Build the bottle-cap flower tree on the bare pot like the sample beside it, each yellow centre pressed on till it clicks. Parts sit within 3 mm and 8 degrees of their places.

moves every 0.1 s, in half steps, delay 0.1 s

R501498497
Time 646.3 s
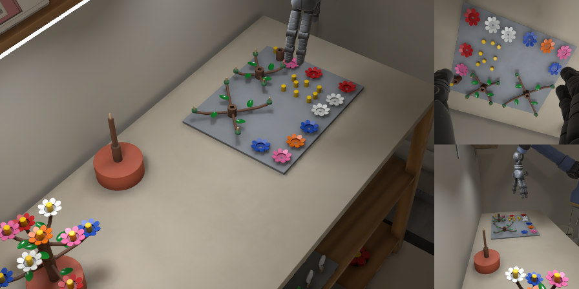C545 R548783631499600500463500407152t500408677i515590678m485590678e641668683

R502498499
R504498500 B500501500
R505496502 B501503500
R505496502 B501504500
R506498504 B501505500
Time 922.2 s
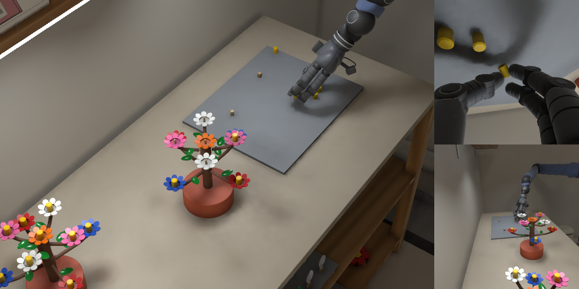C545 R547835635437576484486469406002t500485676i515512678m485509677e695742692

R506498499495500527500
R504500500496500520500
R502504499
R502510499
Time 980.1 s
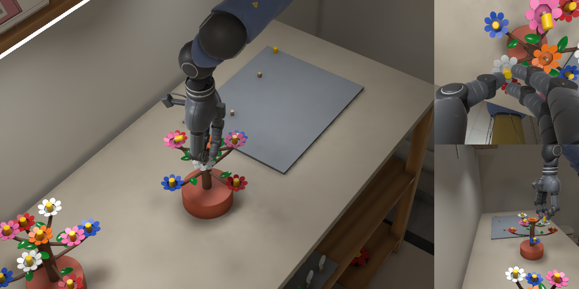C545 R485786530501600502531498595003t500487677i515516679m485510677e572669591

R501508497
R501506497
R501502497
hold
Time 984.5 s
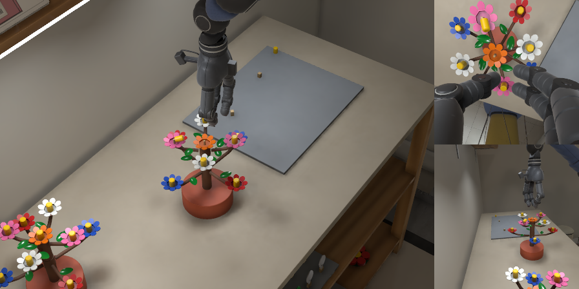C545 R491777556499600499535501594016t500480677i515519678m485519678e586663612

R533510599502512499500e541508563
R534514597501512497500e538512562
R535516598501514497500e540514561
R535520598502512499500
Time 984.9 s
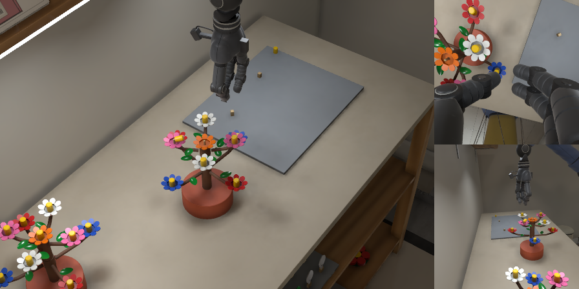C545 R498779576499600499542501591016t500480677i515519678m485519678e596664627

R533522599503512501500
R532522596502512499500
R533524595502512499500
R532528596502514499500e538520548
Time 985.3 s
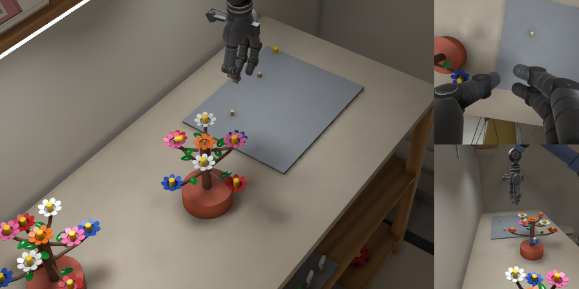C545 R507785601500600499551501586016t500480677i515519678m485519678e606668640

R533528595502514499500
R533528593502512499500e536536554
R533532595502512499500e535558565
R532534596502512499500
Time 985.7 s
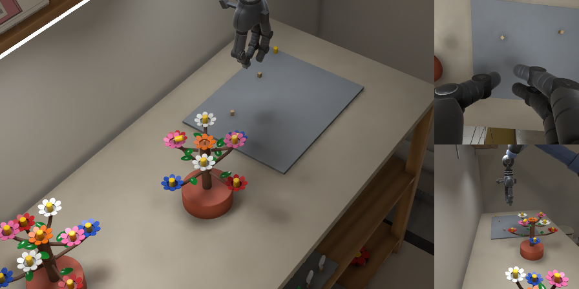C545 R514792623500600500560500580016t500480677i515519678m485519678e616674652

R531536594502512499500
R532534591503512501500
R532536591503512501500
R532540591502512499500
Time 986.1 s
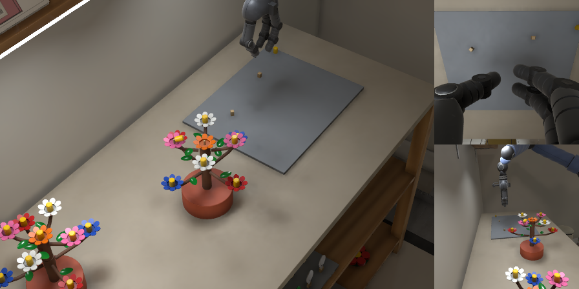C545 R521800644501600500567500574016t500480677i515519678m485519678e625683663

R532542591502512499500
R530544588502512499500e526552536
R531546589503512501500e527558538
R530550588503512501500e523552531
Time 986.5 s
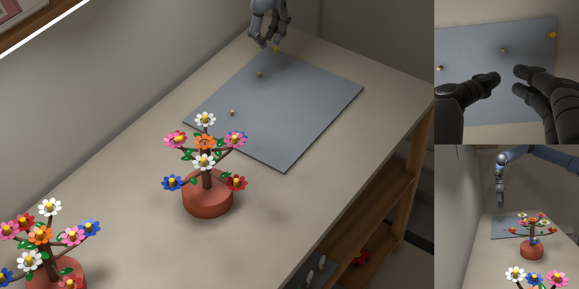C545 R528810665501600500573499568016t500480677i515519678m485519678e632692671

R530552583502508499500
R526554574502504499500e514552524
R522554565503502501500e515562528
R516546543e507548519
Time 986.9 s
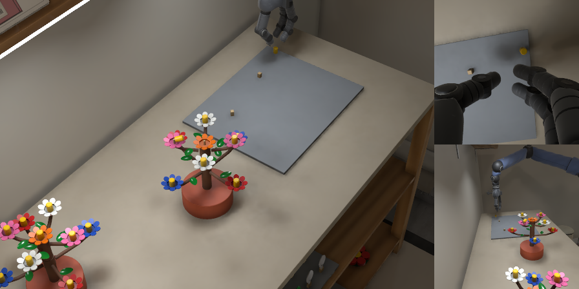C545 R534822684502600500578499563016t500480677i515519678m485519678e637703678

R511532524e501532511
R504514509
hold
hold
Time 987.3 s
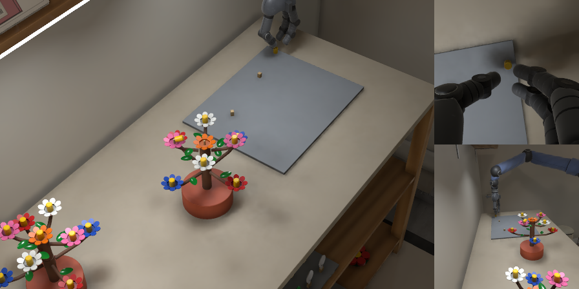C545 R537831691502600501578498563016t500480677i515519678m485519678e639710681

hold
hold
R503506501
R502516504
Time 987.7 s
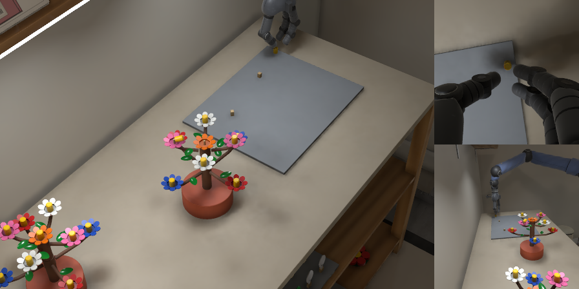C545 R537831691501600501578498563016t500480677i515519678m485519678e639710681

R501524502
R500524500e492532506
R501518497e497534508
R501510497e498524505
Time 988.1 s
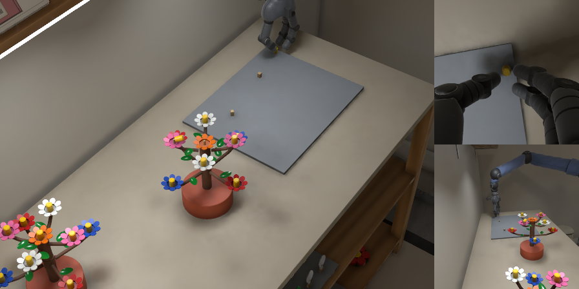C545 R537836692502600501578498563016t500480677i515519678m485519678e638713681

R503506496e497518504
R501502497
R501500497
hold
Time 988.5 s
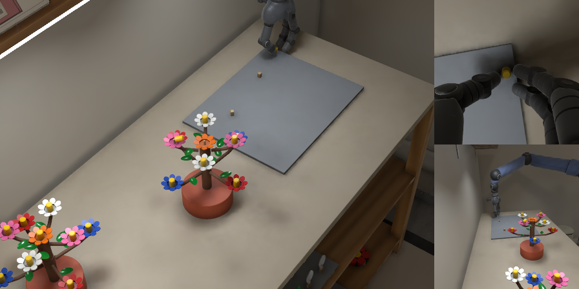C545 R537838692501600501578498563016t500480677i515519678m485519678e639716682

Rt500505500i500495500m500496500
Rm500495500
Rt500505500i500494500m500495500
Rt500505500i500494500m500495500
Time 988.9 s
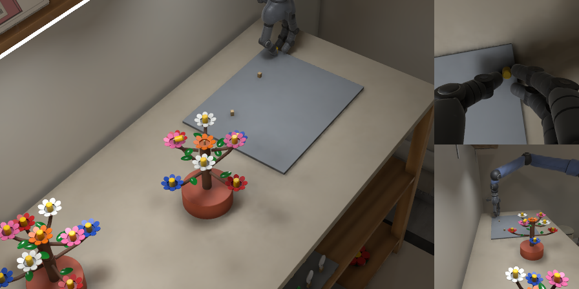C545 R537839692501600501578498563009t500484677i515515678m485516678e639717682

Rt500501500i500499500m500495500
Ri500500499m500495500
Rm500495500
Rt500504498i500496498m500499499
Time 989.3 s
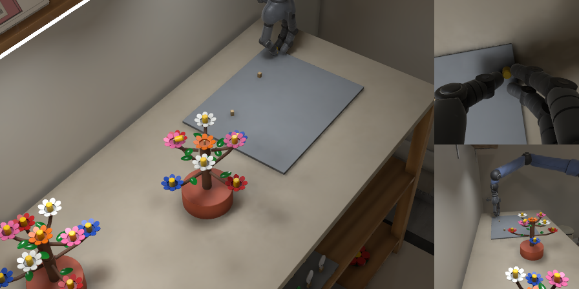C545 R537839692501600501578498563006t500484677i515515679m485510678e639717682

Rt500505498i500495499m500500499
R501490497
R501484497t500503499
R501478497
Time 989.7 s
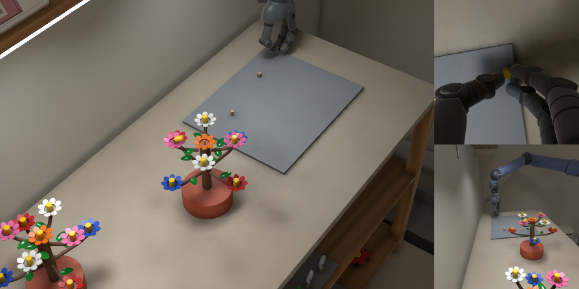C545 R537838692501600501578498563003t500486676i515515679m485509677e639716682

R501474497
R501470497
R501474497
R501482497
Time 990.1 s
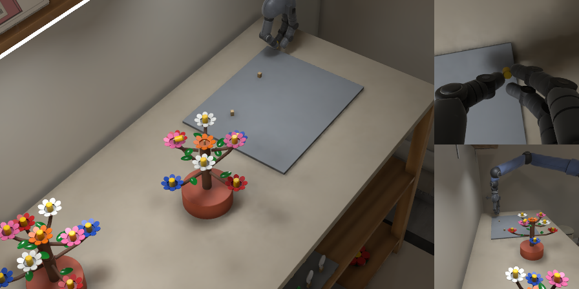C545 R537833692501600501578498563003t500486676i515515679m485510677e640714682

hold
hold
hold
R502482495
R503466492
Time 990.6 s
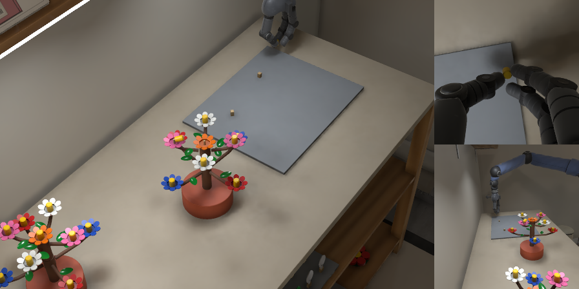C545 R537832692501600501578498563003t500486676i515515679m485510677e640714682

R503446479
R502434462
R500428443
R499428428e494466487
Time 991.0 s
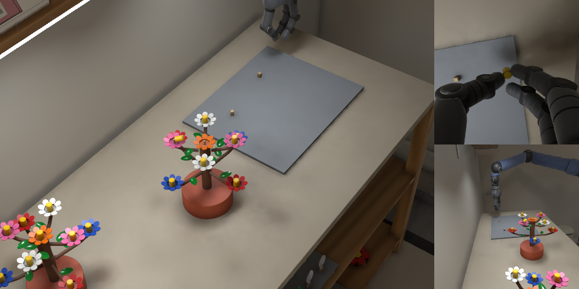C545 R537821688501600501578499563003t500486676i515515679m485510677e642710681

R492432417e484458481
R489440410e476444472
R485446407e470448470
R483448408e468464475
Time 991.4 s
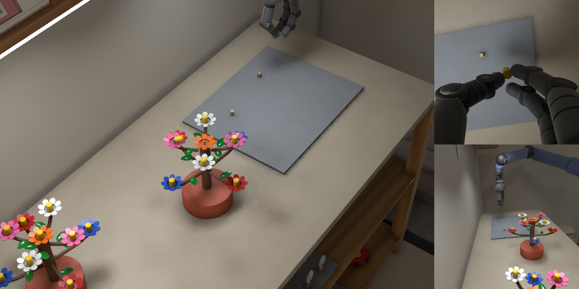C545 R535807670501600502578498563003t500486676i515515679m485510677e641699677

R478452406e465466472
R477456405e460450461
R475460404499500498500e458452458
R473460404e456466463
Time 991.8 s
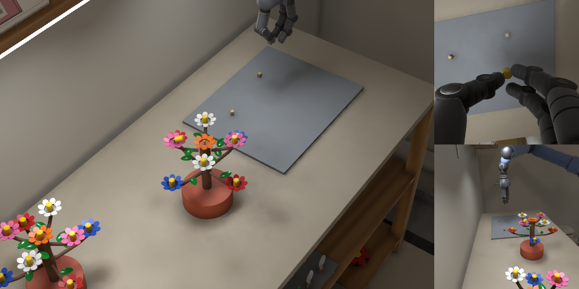C545 R531798650501600502578498563003t500486676i515515679m485510677e634688670

R471464405e455478466
R469464406e453480465
R468468404e452466454
R467468401e450452442
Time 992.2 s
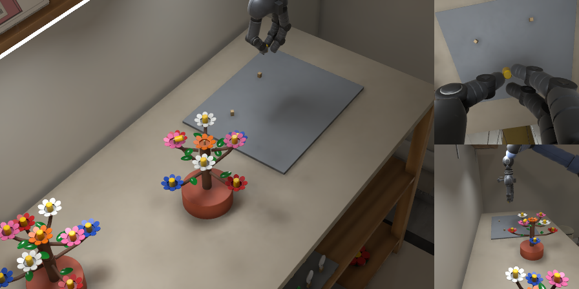C545 R524790630502600502578498563003t500486676i515515679m485510677e624681661

R465470402e449464444
R464474404t500502500i500494498e448482451
R463478407e447490454
R462478405e446492450
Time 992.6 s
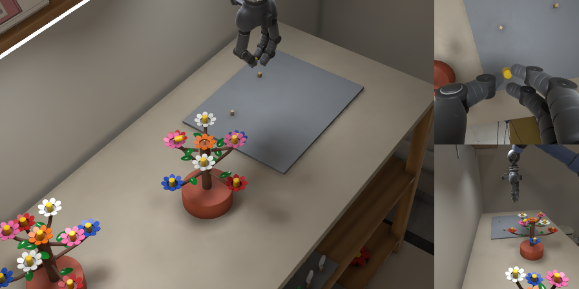C545 R515784609502600502578498563003t500486677i515515679m485510677e612672648

R462480405e445494449
R462482401e443496445
R460484402e442498443
R459486404e443502440
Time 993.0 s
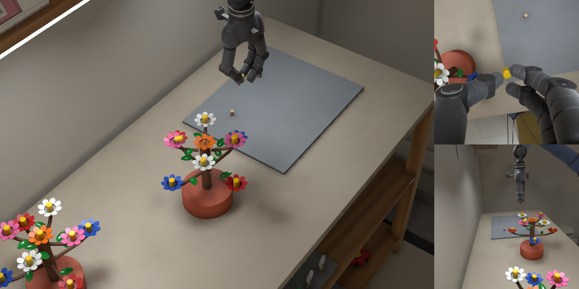C545 R507780588502600502578498563004t500485677i515514679m485510677e600669636

R459490404e443504440
R461496403e443506436
R461500403
R461506403e449500424
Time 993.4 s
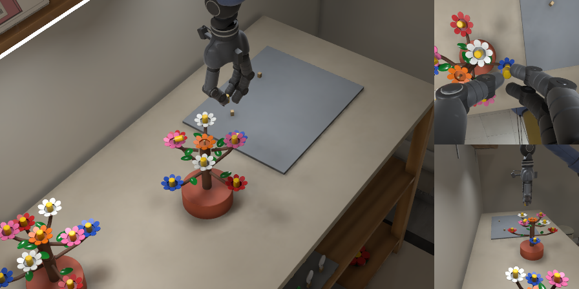C545 R497778567502600502578498563004t500485677i515514679m485510677e588668621

R465512412e459490422
R474516426e464502437
R482518447e471514463
R489516468
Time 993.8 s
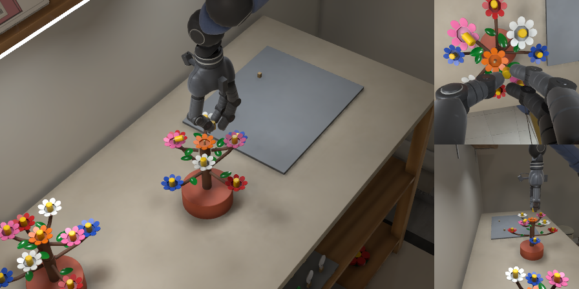C545 R490781550502600502578497563004t500485677i515514679m485510677e578667605

R498508486
hold
hold
hold
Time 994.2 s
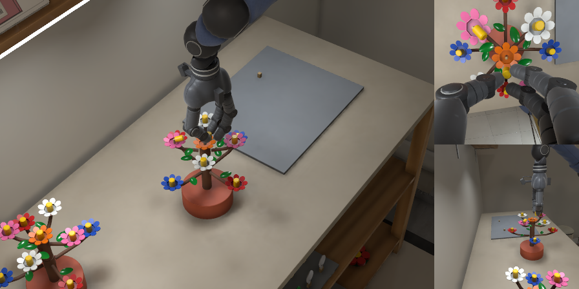C545 R487784544501600501578498563004t500485677i515514679m485510677e576669602

R492502506
R483506515
R486512513
R493516508
